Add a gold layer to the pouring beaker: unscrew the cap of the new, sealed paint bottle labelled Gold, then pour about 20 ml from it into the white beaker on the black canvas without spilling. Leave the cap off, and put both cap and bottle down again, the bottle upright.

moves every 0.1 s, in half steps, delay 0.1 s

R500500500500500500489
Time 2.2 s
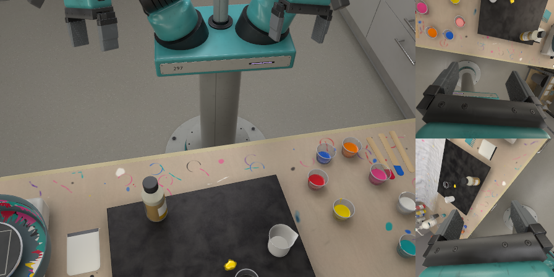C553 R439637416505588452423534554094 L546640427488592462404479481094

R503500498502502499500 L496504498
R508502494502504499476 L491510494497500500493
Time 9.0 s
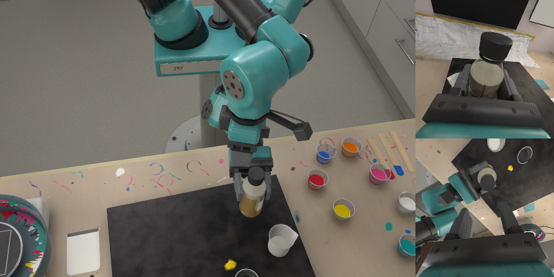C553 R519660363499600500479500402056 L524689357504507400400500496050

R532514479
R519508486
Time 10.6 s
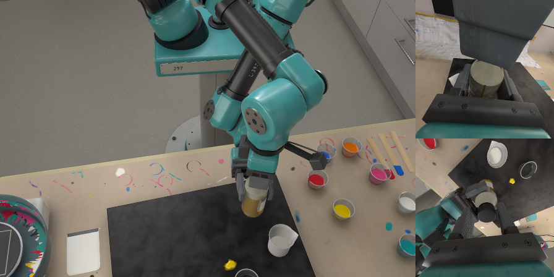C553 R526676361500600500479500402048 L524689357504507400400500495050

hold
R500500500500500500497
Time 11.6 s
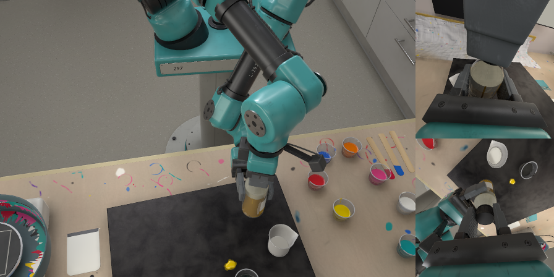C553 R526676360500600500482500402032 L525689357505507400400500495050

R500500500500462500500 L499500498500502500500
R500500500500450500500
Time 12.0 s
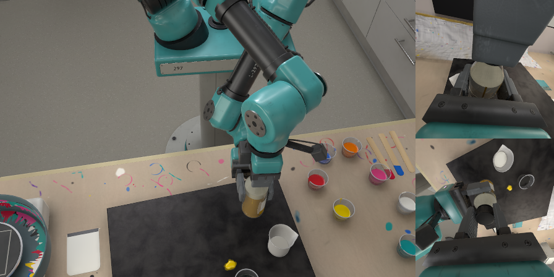C553 R526676361499600500518500402032 L525689357505507400400500495050

R502500499500414497500
R502500499500402497500
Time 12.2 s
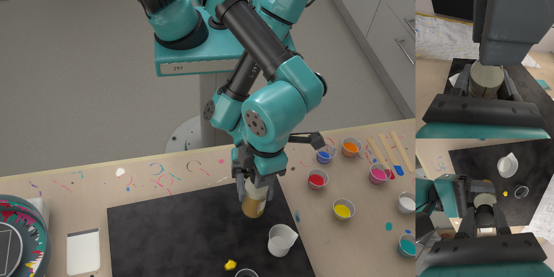C553 R526676361499600500547500412032 L525689356504507400400500496050

R502500499500398500500
R502500499499400498500
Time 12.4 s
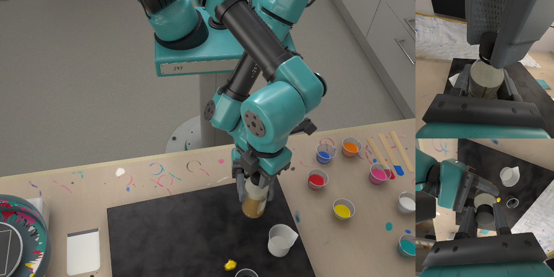C553 R526676361499600500582501443032 L525689356504508400400500496050

R502500499499400498500 L500500503
R502500499499398498500
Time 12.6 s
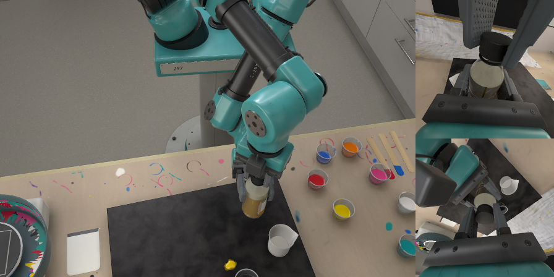C553 R526676361499600500595501468032 L525689356504508400400500496050

R502500499499398498500
R502500499500398497500 L497500502
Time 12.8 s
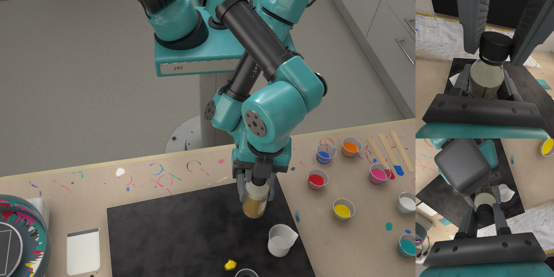C553 R526676361499600500599501515032 L525689356504508400400500496050

R503500498500398497500
R503500498500400497500
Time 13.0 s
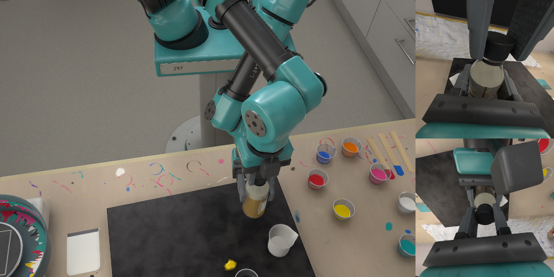C553 R525676361499600500591501542032 L525690356504508400400500496050

R503498500500398497500
R503500500500398497500
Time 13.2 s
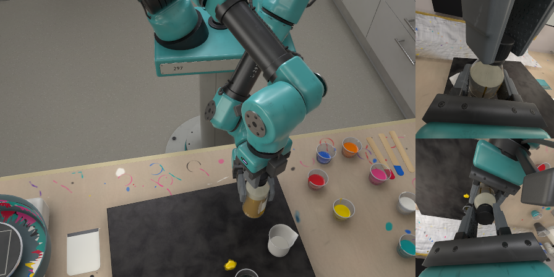C553 R525676360499600500569501572032 L525690356504508400400500496050

R504500499500398497500
R504500499502398499500
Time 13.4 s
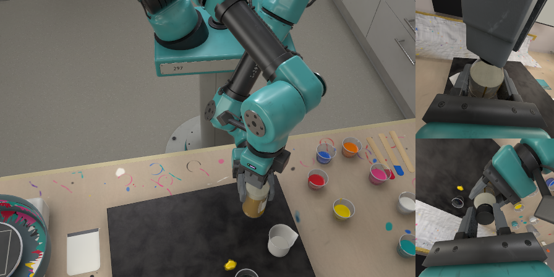C553 R525676360499600500537501593032 L525690357504508400400499496050

R504500502502398499500
R504500502502400499500 L496500501
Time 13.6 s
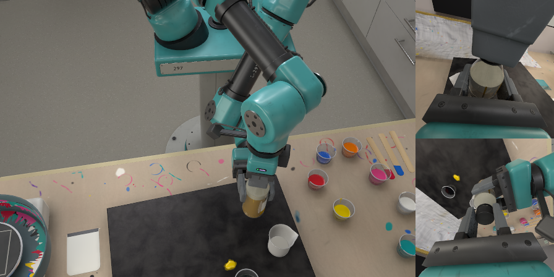C553 R525676360499600500500500600032 L525690357504508400400499496050

R504500502502398499500
R504500502502398499500
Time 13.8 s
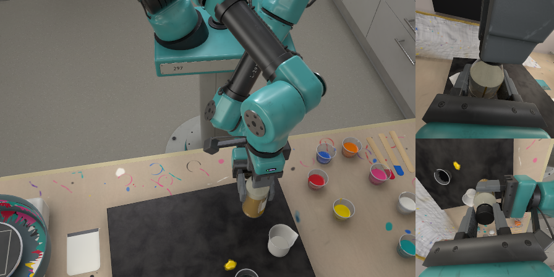C553 R525676360499600499464500593032 L525690357504508400400499496050

R504500502502398499500 L494500499
R504500502502400499500 L496502498
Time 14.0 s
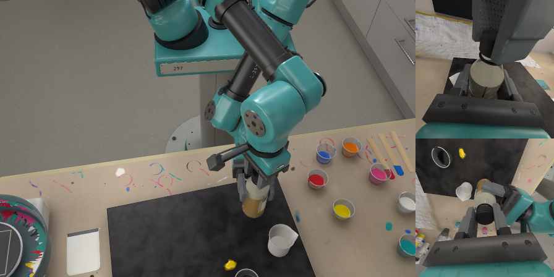C553 R526676360499600500432500573032 L525690357504507400400499496050

R504500502502398499500 L496502498
R504500502502402499500 L497504500
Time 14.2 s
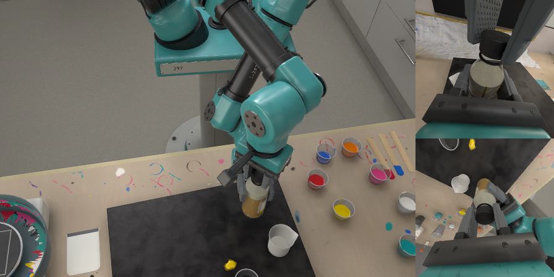C553 R526676360499600500409499542032 L525690357504507400400499496050

R502498503502406499500
R502498503502412499500 L496504498
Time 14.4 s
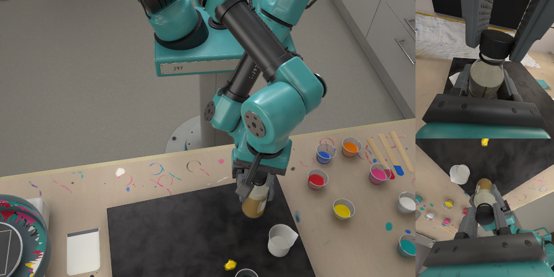C553 R526676360499600500400499509032 L525690357504507400400499496050

R501498502499428498500
R501500502500450500500 L499502498
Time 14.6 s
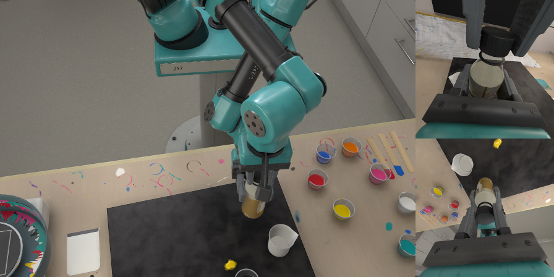C553 R526676360500600500402500480032 L525691357504507400400499496050

R501498502500474500500
hold
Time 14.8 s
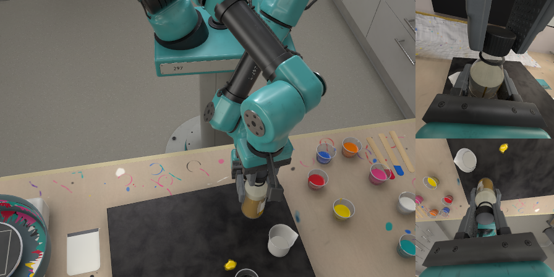C553 R526676360500600500405500469032 L525691357504507400400499496050

hold
hold
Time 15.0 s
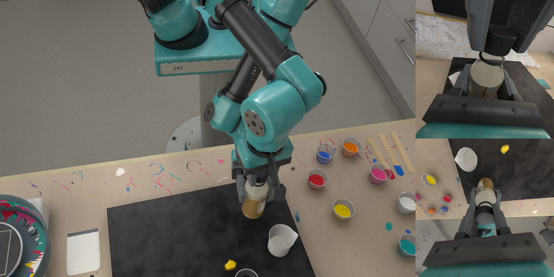C553 R526676360500600500405500469032 L525691357504507400400499496050

R500494500502500499504 L499500498500500500504
R500486500
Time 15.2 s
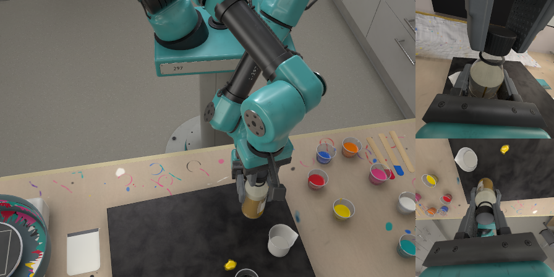C553 R526676360500600500405500469032 L525691357504507400400499496050

R494478499
R486474498
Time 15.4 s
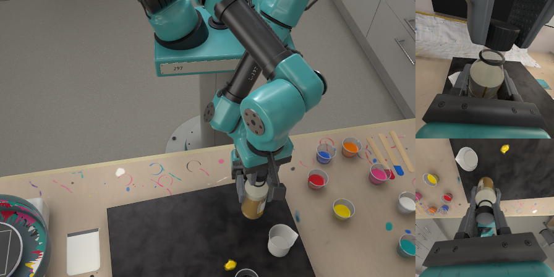C553 R526673360500600500405500468032 L525691357504507400400499496050

R470476497 L502500499502500496500
R458482494 L504502499504500495500
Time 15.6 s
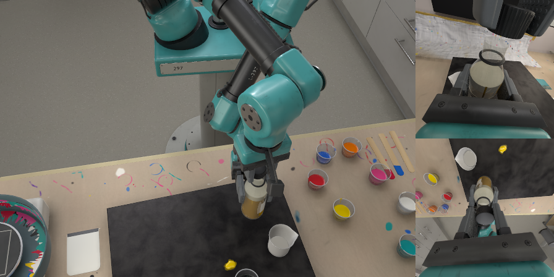C553 R523671360500600500405500469032 L525691357504507400400501496050

R448490491 L510504500508500491500
R441496491 L514506499514500489500
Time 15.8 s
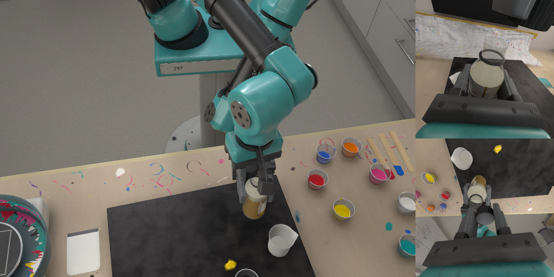C553 R516669359500600500405500469032 L526692357505511401400505496050

R438498491 L520508497518500484500
R438498491 L522510496521500482500
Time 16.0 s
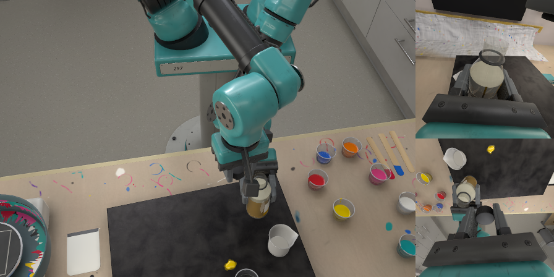C553 R511669358500600500405500469032 L528693356505516401401510496050

R438498491 L525514496524500479500
R438498491 L528514497526500478500
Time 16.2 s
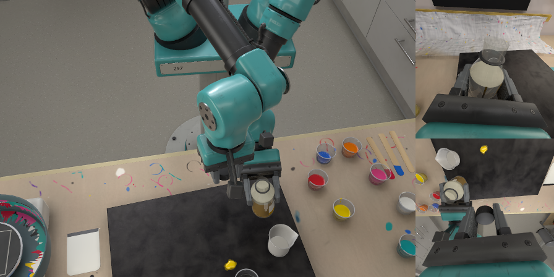C553 R504669357500600500405501469032 L530694356507524403402517497050

R441502491 L529514496525500476500
R446510491 L528510497525500476500
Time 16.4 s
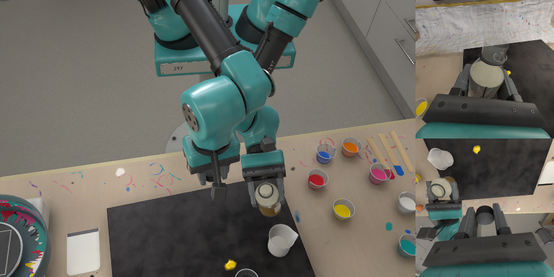C553 R497669356501600500405501469032 L533696355510533406404526499050

R461528491 L526512498526500478500
R474548492 L528512497524500479500
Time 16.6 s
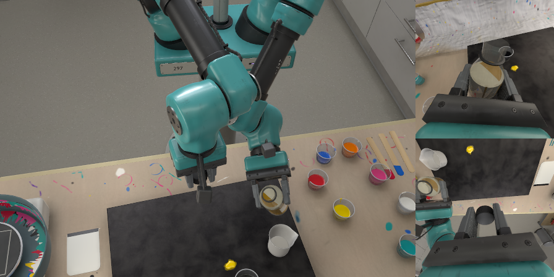C553 R493672355501600500405501469032 L536697355513540409406534502050

R488572491498500501500 L528512497523502478500
R500588493 L526512498525502476500
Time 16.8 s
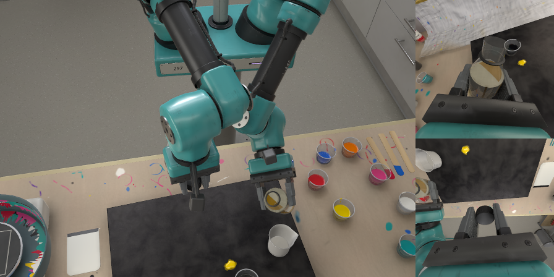C553 R491679355500600500405500469032 L539699355516547413409542506050

R505598494 L528512497526500478500
R507598492 L528512497524500479500
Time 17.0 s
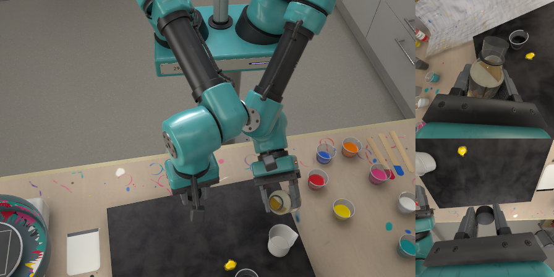C553 R492690354500600500405500469032 L542700355520554418413548510050

R507600492 L526510498525500476500
R504598492 L526510498525502476500
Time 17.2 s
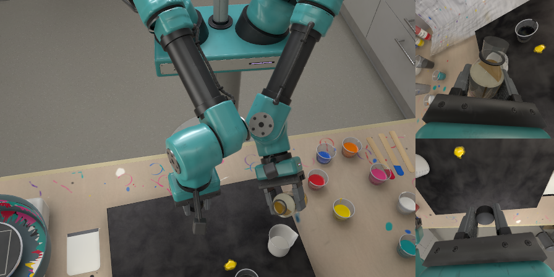C553 R493700353500600500405500469032 L545701354525559423417555514050

R500598493 L526510498524502479500
R497596492 L529512498524500479500
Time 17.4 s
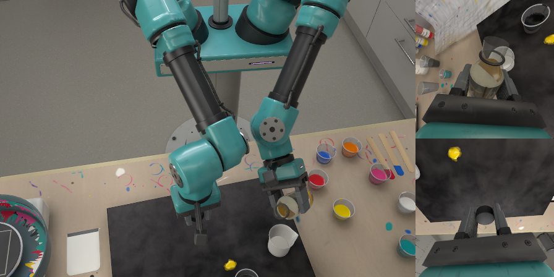C553 R493711352500600500405500469032 L548702354530563429422559520050

R492582493 L523510500521500482500
R491570494 L517506500516500485500
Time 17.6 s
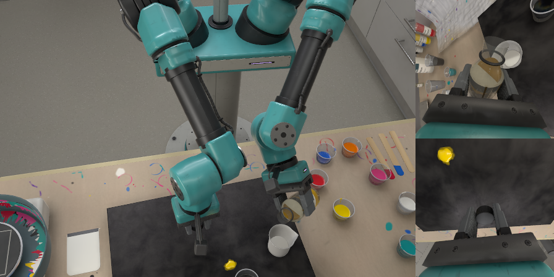C553 R492722352500600500405500469032 L551704354535567435427563526050

R493548498 L512502499510500490500
R494534499 L509502498505500494500
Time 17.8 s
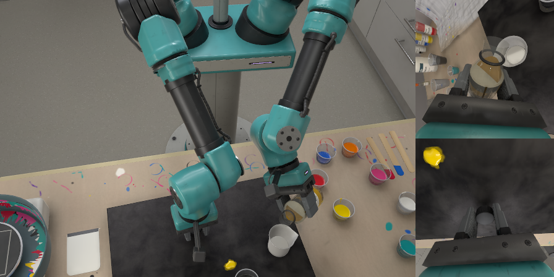C553 R491727351500600500405500469032 L552704354537568437429565528050

R497516500 L503500500502500496500
R500510500500500500519 L501500502
